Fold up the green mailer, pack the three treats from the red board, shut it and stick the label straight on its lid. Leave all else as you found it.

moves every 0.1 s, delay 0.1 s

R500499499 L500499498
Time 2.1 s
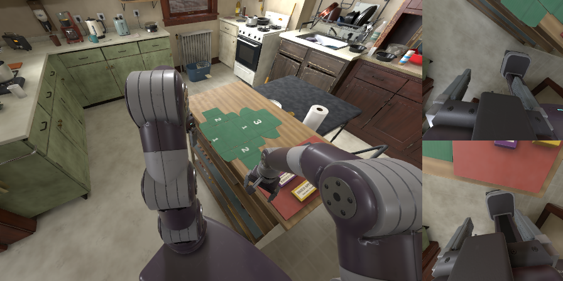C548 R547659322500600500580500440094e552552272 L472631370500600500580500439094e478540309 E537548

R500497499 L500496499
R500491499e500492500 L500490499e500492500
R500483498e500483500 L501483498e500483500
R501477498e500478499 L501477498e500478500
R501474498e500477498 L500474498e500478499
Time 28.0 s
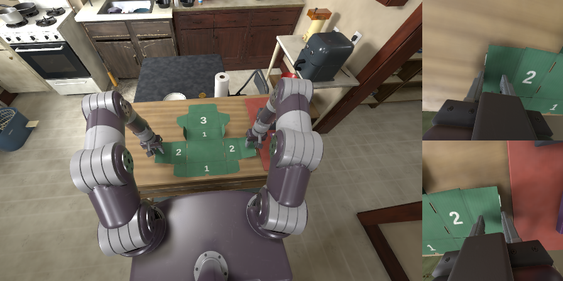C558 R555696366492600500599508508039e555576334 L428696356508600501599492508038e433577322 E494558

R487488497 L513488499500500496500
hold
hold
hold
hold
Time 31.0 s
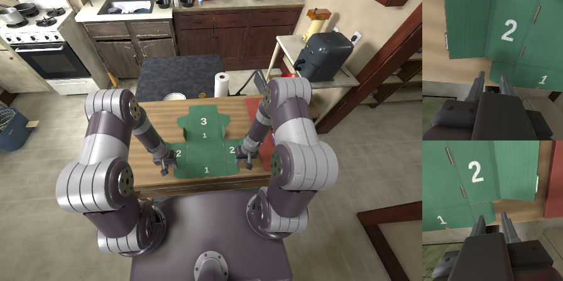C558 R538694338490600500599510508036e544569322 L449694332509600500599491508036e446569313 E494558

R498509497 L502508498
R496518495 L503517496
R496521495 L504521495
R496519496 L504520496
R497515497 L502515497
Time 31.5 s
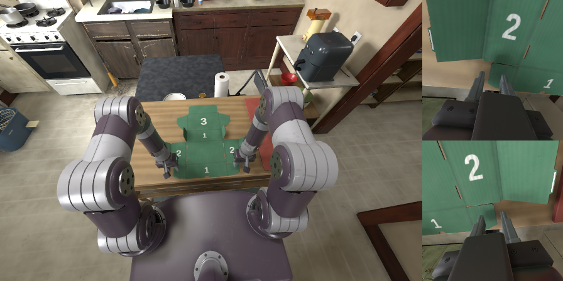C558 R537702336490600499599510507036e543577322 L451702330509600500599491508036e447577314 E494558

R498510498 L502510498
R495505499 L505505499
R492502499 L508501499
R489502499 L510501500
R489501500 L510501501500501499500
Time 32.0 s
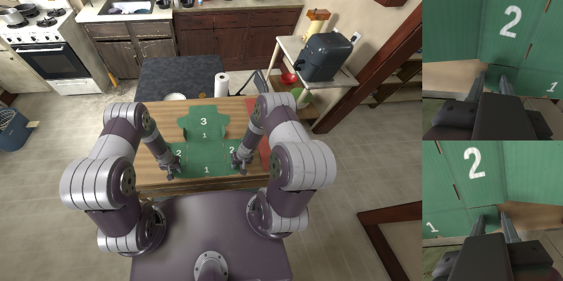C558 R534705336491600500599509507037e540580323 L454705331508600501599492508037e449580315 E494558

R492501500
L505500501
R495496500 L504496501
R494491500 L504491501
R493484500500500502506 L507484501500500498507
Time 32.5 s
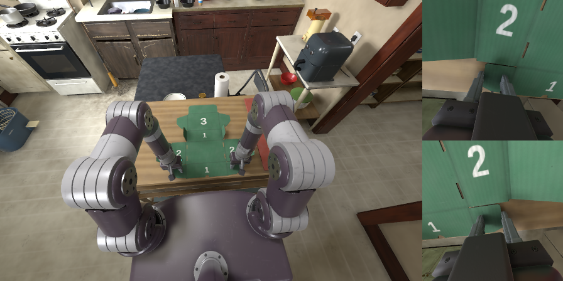C558 R533702336493600500599507507040e539578321 L455703330507600501599493508039e451578314 E494558

R491480498499500503500 L510480500500500497500
R487479498499500510500 L512479500500500490500
R486481498498500516500 L514480501501500484500
R489489498499500513500 L511488500501500488500
R493498499 L506497500501500494500
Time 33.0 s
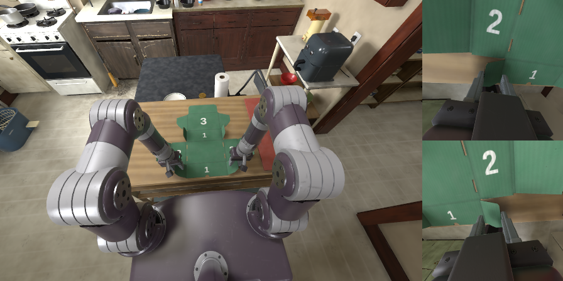C558 R530693337480598499598520507038e542571317 L458693332520598502598480508038e448572308 E494558

L504502500
hold
R495501499499500504500 L505501500499500497500
R490495498498500510500 L510495500500500490500
R484489498498500517500 L515490500501500483500
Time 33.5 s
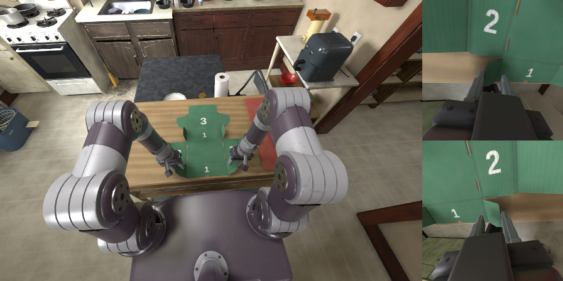C558 R528692336475597498596525508037e544570315 L459692331525597502597475507038e447571306 E494558

R480489498498500520500 L519489500501500480500
R479491498498500520500 L521491501501500480500
R478495498498500517510 L522495501500500483510
R477499498498501513500 L523499501500500487500
R476506497499500507490 L523506501500500492491
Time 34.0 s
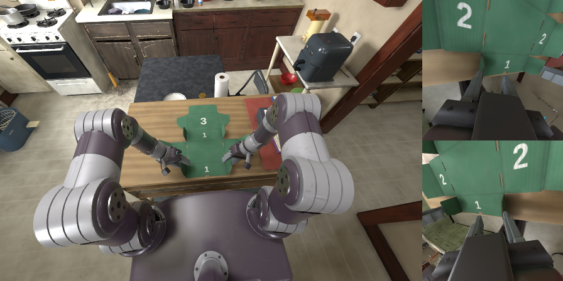C558 R519686336448585497585552507045e547572314 L469686333551586505585448506045e443573303 E494558

R477512497499500503500 L523512501
R478514499500500501500 L523515501499500499500
R480512499501500500500 L521512501500500501500
R482514496501500499500 L518514499501500502500
R485516496500500498500 L515516499501499502500
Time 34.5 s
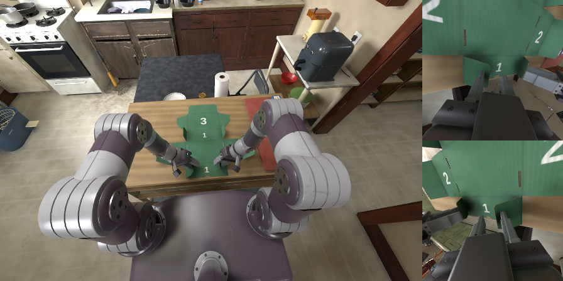C558 R507693334448585496585552507036e540578314 L481693332552585504585448506036e450580304 E494558

R489516498500500498500 L510517500500499502500
R494514499501501497500 L505513500500500503500
R503500499501500494500 L494495499500500508500
R511484500501500490500 L481477498499500514500
R518477499501500487500 L467469497499501518500
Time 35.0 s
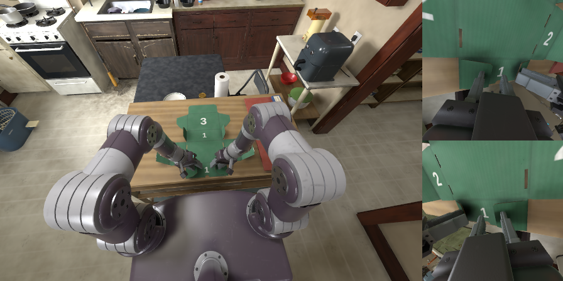C558 R506695334457590497590543507036e536578313 L480694332540591503591460507036e454577304 E494558

R523476499501500484504 L459469498500505521500
R525479499501500483500 L469476502501514521500
R524484499500499483500 L486484506501524519534
R522491496497499483500 L499491510502530516500
R519496494495499484500 L507495513502532512500
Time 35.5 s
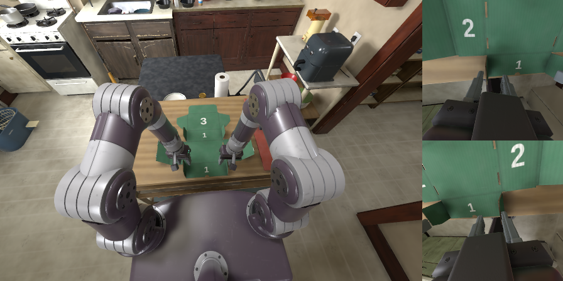C558 R519686333485599496599515507040e532562317 L468682335507600500597493475070e460561309 E494558

R514499494496500486500 L513499517502533507500
R508500494497500490500 L517502521501533502500
R504501495498499494500 L519504522500533500500
L520504523501533500500
L520506523501534500500
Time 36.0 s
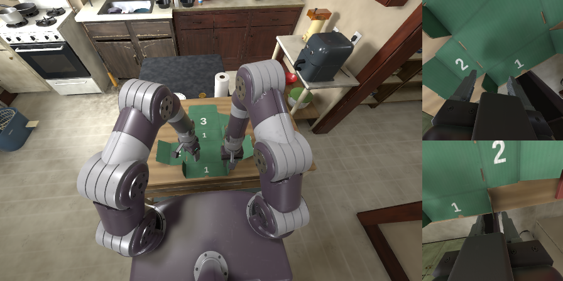C558 R523686331501600491600500508040e527560323 L478684347500600500558499419070e468566314 E494558

L519510523501533500500
L514525519501531500500
R500499499 L509539513501528500500
L504540508500521500500
L501532504501514499500
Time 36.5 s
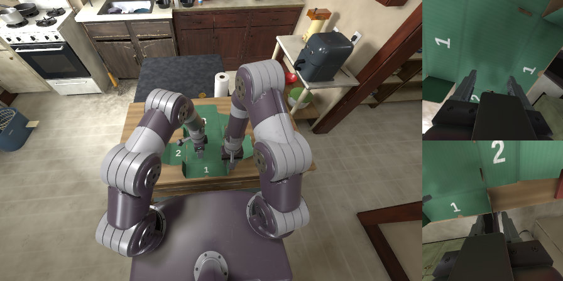C558 R523686331501600491600500508040e526560323 L484699356499600499514499401070e473581323 E494558

L500520501501507499500
L499511499
L499507499
L499507498
L499508498
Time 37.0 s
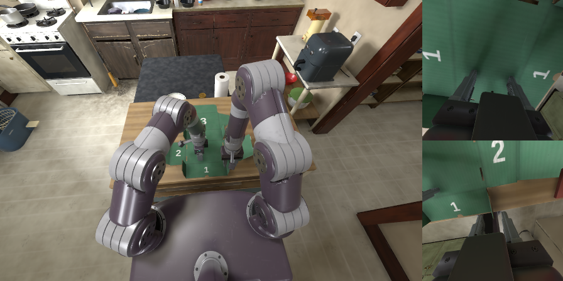C558 R523686331501600491600500508040e526560324 L484705357500600500507500400070e474587325 E494558

hold
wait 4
R499500501
hold
hold
R500499501
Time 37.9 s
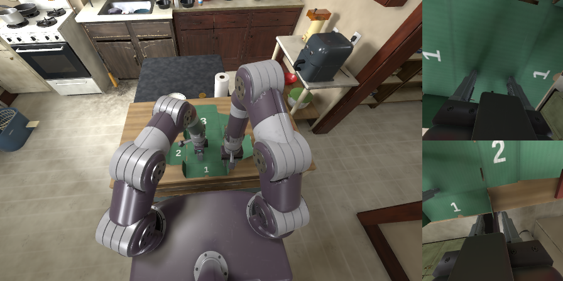C558 R523686332501600491600500508040e526561325 L484705357500600500507500400070e474586326 E494558

hold
R500502500
R500515498
R500529496499500500500
R501535495
R501533496
R501519497500500500500
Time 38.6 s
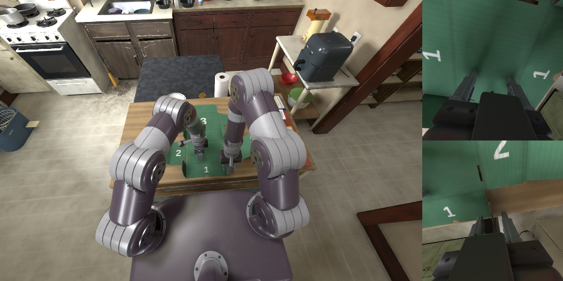C558 R523699330501599490600500508040e524574330 L484705357500600500507500400070e474586325 E494558

R500505499
hold
R499499500500500500467
hold
hold
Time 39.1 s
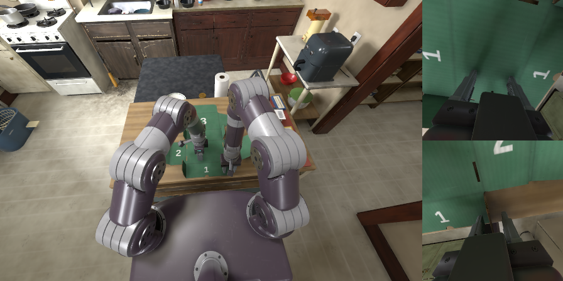C558 R523702330501599490600500508016e524575331 L484705357500600500507500400070e474586326 E494558

hold
R501499501
R500493509499500500497
R499486517499500500505
R498485523500501500500
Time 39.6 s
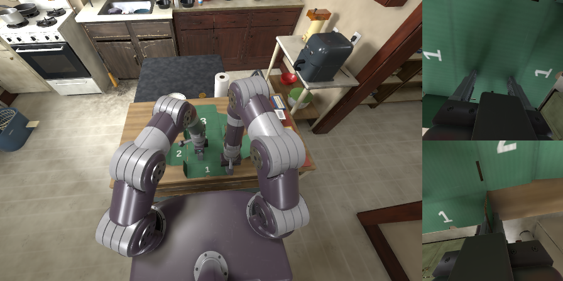C558 R523700332501599487600500509007e525573333 L484705358500600500508500400070e474586326 E494558

R497487526500501500500
R497491527
R497495529501502500500
R497501530500502499500
R497506529
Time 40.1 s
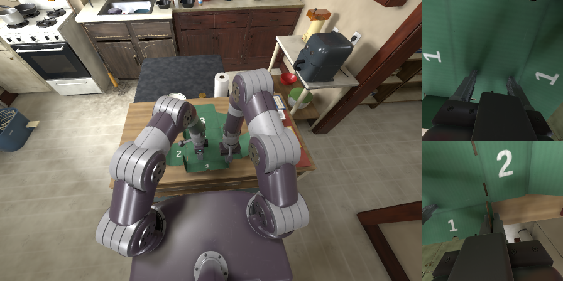C558 R522695344500599485600501509008e527573335 L484705358500600501508500400069e473587326 E494558

R497511527500501499500
R498514525500501499500
R498518522500501499500
R498520518500501499532
R499515510
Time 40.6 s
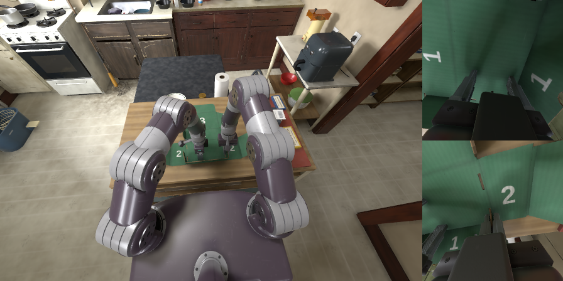C558 R521701357501598482600501508007e527583340 L484705358500600500508500400069e473587325 E494558

hold
hold
R499500502502500500500
R498499516504500500500
R497498532507500500500
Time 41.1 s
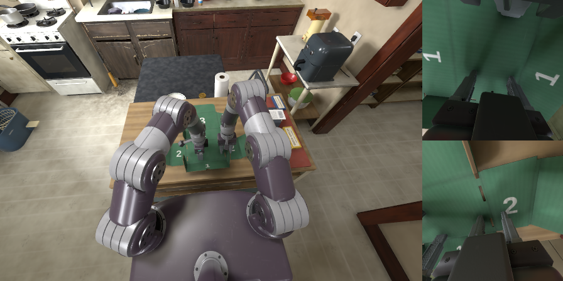C558 R520704361501599485600500508039e527585340 L484705358500600500508500400069e473587325 E494558

R497497541509500501500
R496497545510500501500
R495497547511500501500
R495496546511500501500
R496496541510500501500
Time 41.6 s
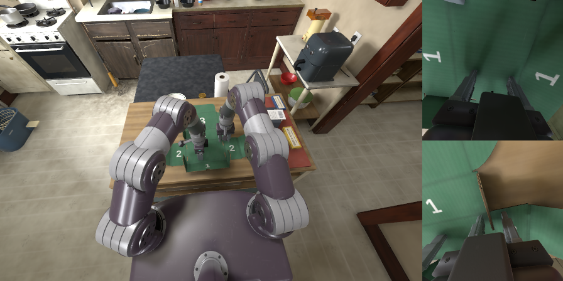C558 R519703383500600501600500508039e528590343 L484705357500600500508500400069e473586325 E494558

R497497534508500500500
R498498519505500500500
R499499506
hold
R500500499501500500467
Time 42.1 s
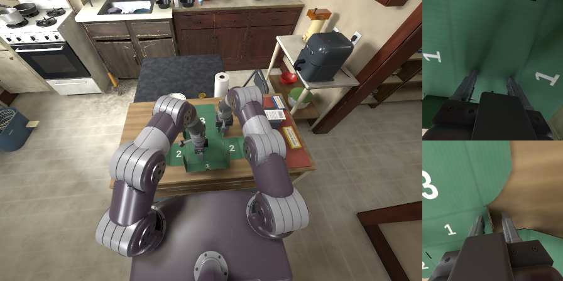C558 R518702395499599510600500508039e528593344 L484705357500600500508500400069e473586325 E494558

hold
hold
R500499500
R501498500
R502492493
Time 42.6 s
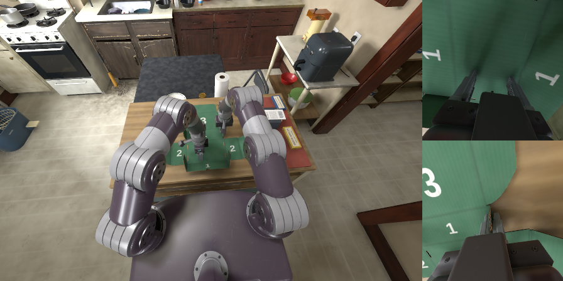C558 R517702394498599511600501509007e528593343 L484705357501600500508500400069e474586325 E494558

R503486484
R503483478
R502486476500501499500
R501490474500500499500
R501494472500500500500
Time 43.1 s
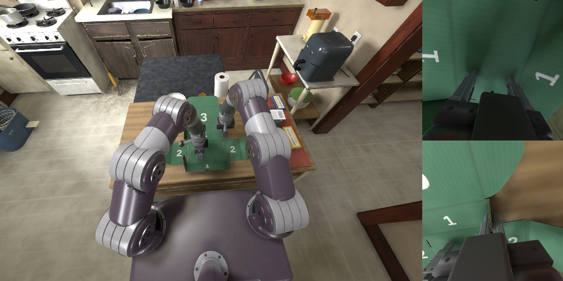C558 R518697385499599513600500508007e528581339 L484705357500600500506500400069e473586325 E494558

R501499470
R500504471
R500509472499499499500
R501514473500499499500
R501518475
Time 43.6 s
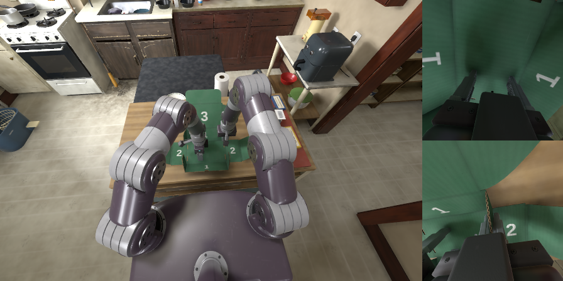C558 R519698373498599515600501507007e527578337 L484705357500600500506500400070e473586325 E494558

R500520479e496512503
R500514486e496509502
Re498505501
hold
R499504497
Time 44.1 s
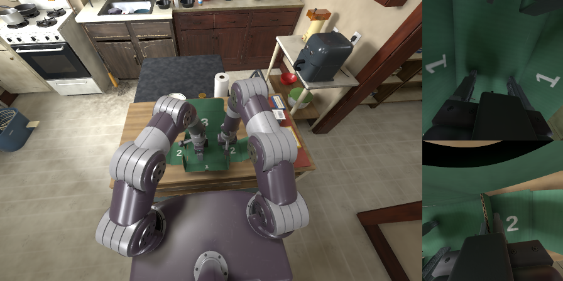C558 R520703367498599515600500508007e526580337 L484705357500600500506500400070e473586325 E494558

L497505498500498500490
L496492498
L496476498
L496459498
R500503497 L494451495
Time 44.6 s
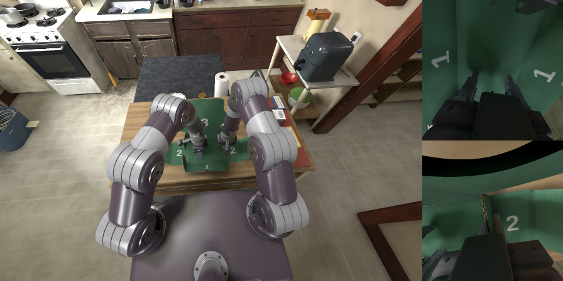C558 R520703366499599514600500508007e526580336 L483698356501600500507500400060e472578321 E494558

L486453489501499501500
L477461482502499501500
L469475475503499500500
L465487470503499500500
L469497472502500501500
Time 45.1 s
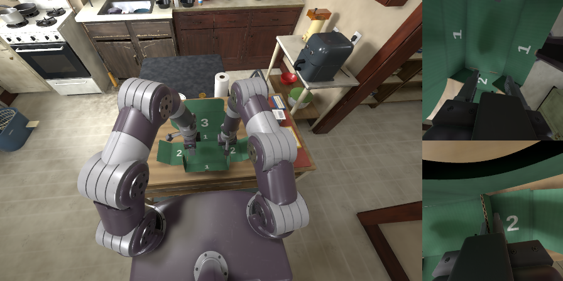C558 R520703366499599515600500508006e526580337 L472678348500600505508505400060e463560310 E494558

L477502478501500501500
L487502488
hold
hold
hold
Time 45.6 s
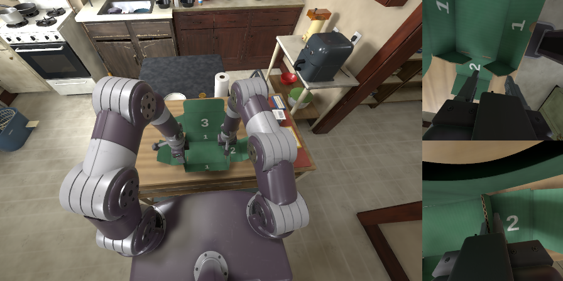C558 R520703366499599514600500508006e527580337 L464678340500600507508507401060e459558307 E494558

L502504494500501500500
L504509491500502500500
L503511496
L501512501
L500509505
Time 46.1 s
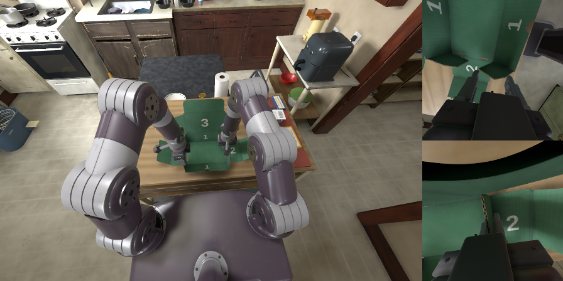C558 R520703366499599514600500508006e526580337 L465683339500600507506507400060e461561310 E494558

L500504507
L499500511
L499498518
L499500520
L499501521
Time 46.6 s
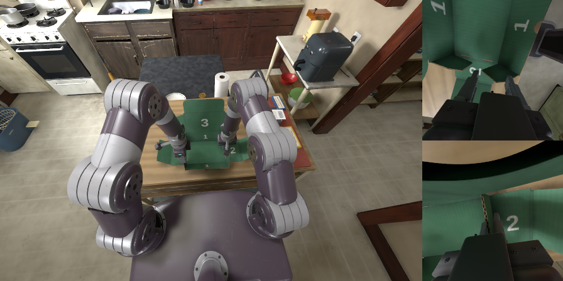C558 R520703366499599515600500508006e526580337 L465683345500600506506506400060e460563313 E494558

L498504520
L498506520
L498508518
L499510517
L501511510498500500500
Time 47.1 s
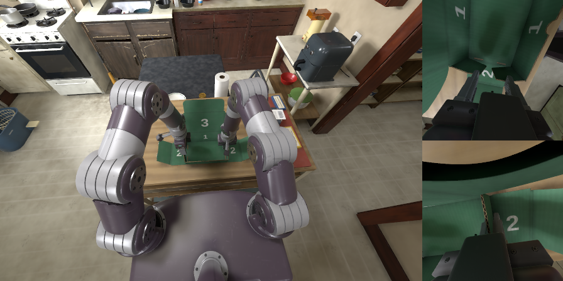C558 R520703366499599515600500508006e526580337 L464684357500600505506505400059e459568318 E494558

R500503498500500500521 L504512502495500500500
L504510499496500499500
R500502498
L501510499
R500498500 L501510498499500500500
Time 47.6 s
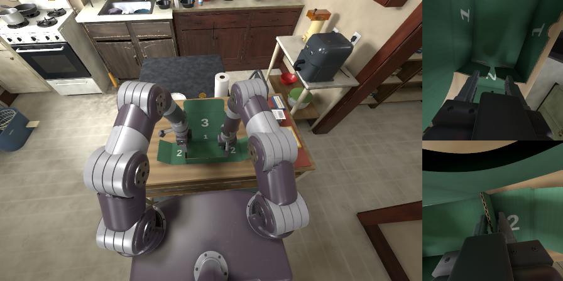C558 R520704366499599515600500508027e526581337 L465685359500600501506501400059e460570321 E494558

R501485499498500500500
R503469497497500500500 L500510498
R504459494496501500500
R506454494495501500500
R518460495493501503500
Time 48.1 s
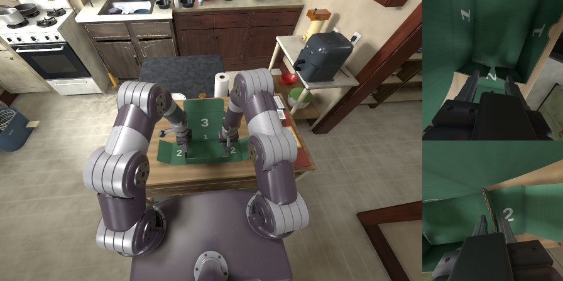C558 R521690364499599511600500507027e529566332 L465685359500600502506502400059e460570321 E494558

R532472497493501506472
R543486499495500508500
R548496501497499510500
R549503502501499511500
R548506503505499511500
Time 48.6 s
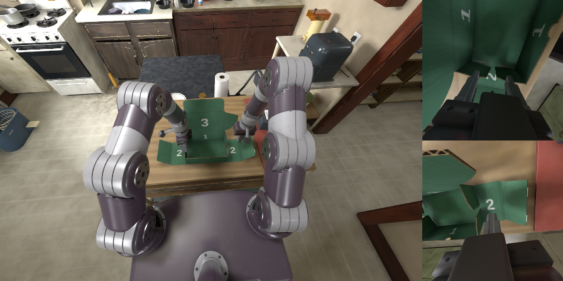C558 R542680363485599503599515507000e551562330 L465685359500600502506502400059e460570321 E494558

R548507503507499510500
R545509503507499511500
R532520502504499512500
R516530501500499513500
R500531501497499510500
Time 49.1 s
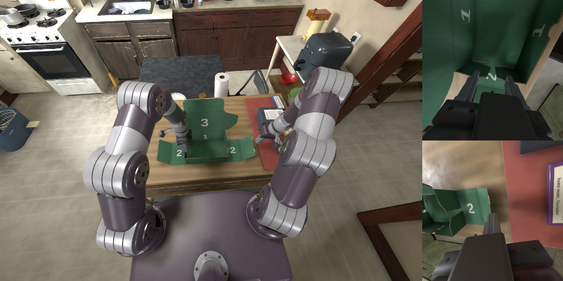C558 R564687364463592511593536510000e574575331 L465685359500600502506502400059e460570321 E494558

R491526500496499507500
R491514499 L499510498
R496504500
R498500500
hold
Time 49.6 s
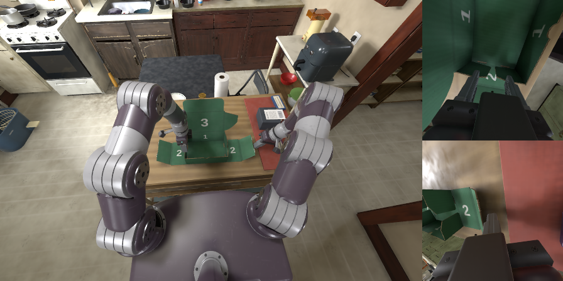C558 R562696364454589507589545510000e576583334 L465685359500600502506502400059e460570321 E494558

hold
hold
R499500501
R499500502
hold
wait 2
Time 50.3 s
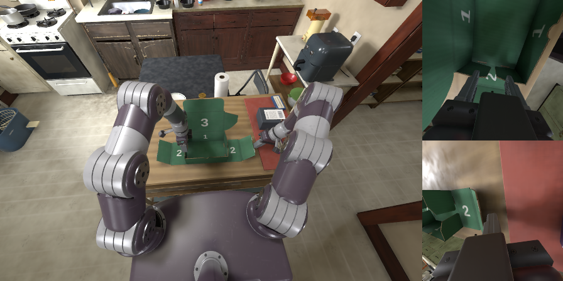C558 R562697364454589507589545510000e576583334 L465685359500600502506502400059e460570321 E494558

L499510497
L499510496498500499485
L499510495
L499510494
hold
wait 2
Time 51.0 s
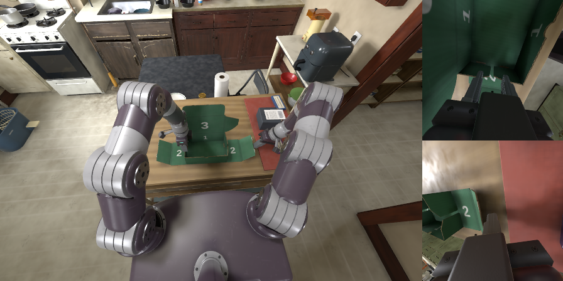C558 R562697364454589507589545510000e576583333 L465686358500600501506501400043e460570320 E494558

hold
R485511498498499500500
R471521497496499500500
R467518498
R471508498
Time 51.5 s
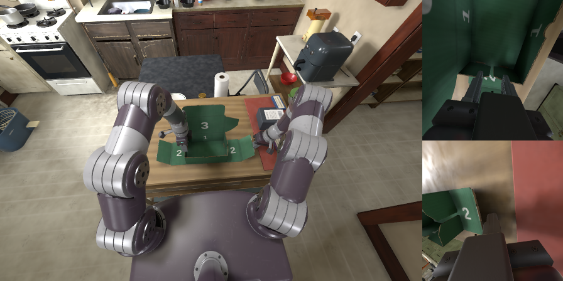C558 R552703363454589503589545509000e570587337 L465686358500600501506501400043e460570320 E494558

R478502497
R487498499
R493494499500500501500
R494490499500500502500
R493484499500500503500
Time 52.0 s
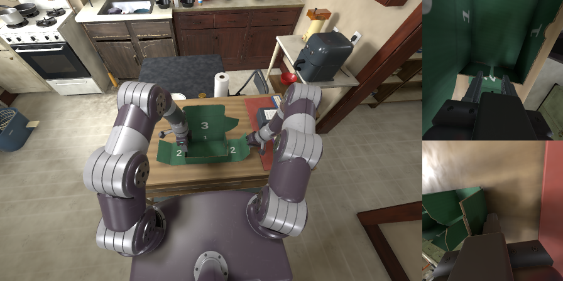C558 R546702363453588504588546509000e566586338 L465686358500600501506501400043e460570320 E494558

R490478499500499505500
R484474498500499505500
R481473498499500505540
R485483498499500503540 L499507497500500500500
R493494499500500501540
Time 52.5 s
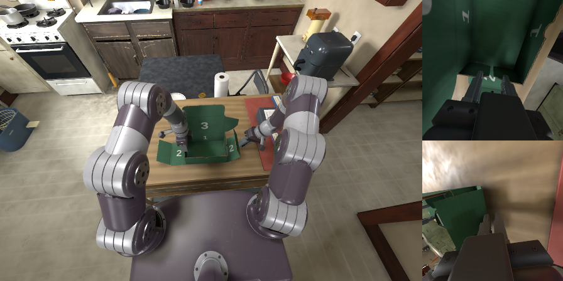C558 R539690363447585503585552509040e563577335 L465686358500600501506501400043e460570320 E494558

R497500498500500501526
hold
hold
hold
hold
R479496496501499501500
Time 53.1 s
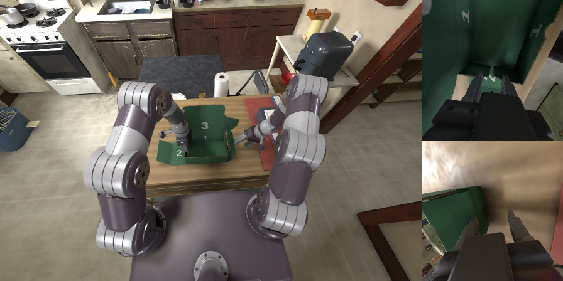C558 R539690362446584503584553508065e563577335 L465686357500600501506501400043e460570320 E494558

R461493494501499503500
R458493494499499501497 L498507497
R463494496497500498496
R466496498495500495500
R469500497493500492500
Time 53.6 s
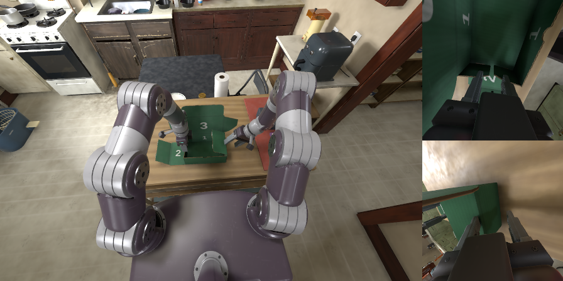C558 R522686361446584501584554508061e549573336 L465686358500600501506501400044e460570321 E494558

R479504493491499486500
R491509487489498480500
R500516484487497476500
R505523482486496474488
R508527483487495474500
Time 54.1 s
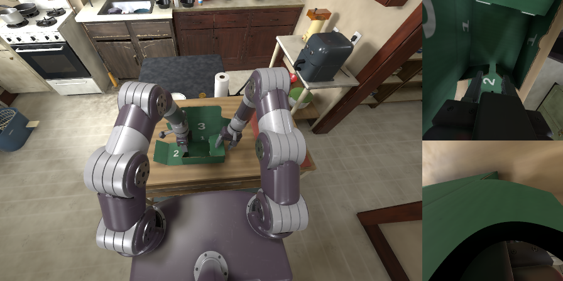C558 R516691355476595481597525502062e532575337 L466686358500600500506500400044e460570320 E494558

R512527484489494475484
R514518488492494479500
R517509491495495483462
R513504495497497490500
R508502496498498495500
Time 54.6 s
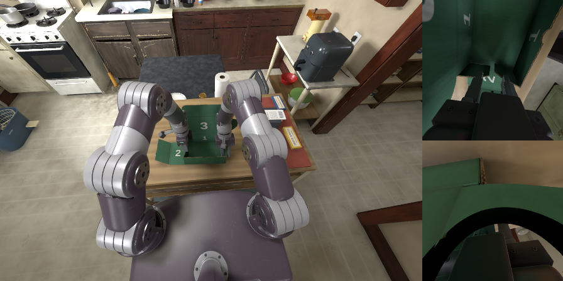C558 R521700350512594467599490509018e524584340 L466686357500600501506501400044e461570320 E494558

hold
R500500500500500500500 L501500500499500500500
hold
hold
hold
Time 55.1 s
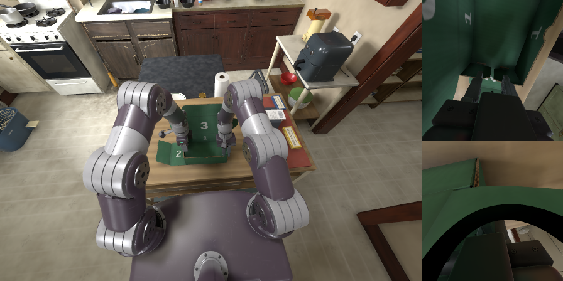C558 R521700351509594466600493507015e524584339 L466686357500600501506501400044e460570319 E494558

hold
R505501494499496493500 L500503498
R508502491499494490500 L500506498
R508503491 L500506498500500500500
hold
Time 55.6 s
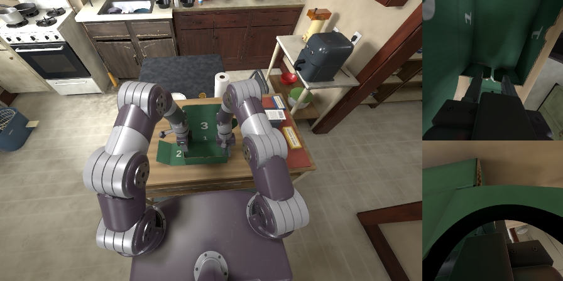C558 R522700350513594467599490509017e524584340 L466686358500600502506502400043e461570320 E494558

R506503494498495493500
hold
hold
R504506495498496494507
R504509496
